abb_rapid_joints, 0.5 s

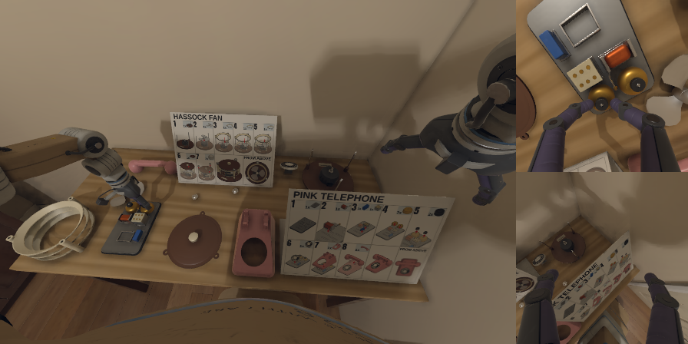R joints 155 18 -114 138 -77 28 -31, 323 -269 1220, 37 -37 -85, -71 -71 0, 126, tips 0 -74 146, 0 74 147. L joints 70 50 -93 61 -67 -3 -16, 405 472 851, 0 0 -100, 45 89 0, 24, tips 0 20 146, 0 -20 146. Torso joints 596. Base. Camera 93 9 1461, 64 6 -77, 9 -100 0
T_ROB_R: MoveAbsJ [154.9,17.6,-113.7,137.5,-76.9,27.9,-30.8], vmax, fine, tool0;
T_ROB_R: g_MoveTo 126.1;
T_ROB_R: Set_thumb [0.0,-74.4,146.1];
T_ROB_R: Set_index [0.0,73.8,146.7];
T_ROB_L: MoveAbsJ [70.2,50.1,-92.9,61.5,-67.4,-2.6,-15.6], vmax, fine, tool0;
T_ROB_L: g_MoveTo 23.8;
T_ROB_L: Set_thumb [0.0,20.4,145.9];
T_ROB_L: Set_index [0.0,-20.0,146.4];
Set_torso [595.6];
Set_base [0.0,0.0,0.0];

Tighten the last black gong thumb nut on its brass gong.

T_ROB_R: Set_index [0.0,73.6,146.8];
T_ROB_L: MoveAbsJ [63.2,49.4,-77.6,58.2,-73.2,-10.0,42.5], vmax, fine, tool0;
T_ROB_L: g_MoveTo 24.0;
T_ROB_L: Set_thumb [0.0,20.5,145.8];
T_ROB_L: Set_index [0.0,-19.5,146.3];
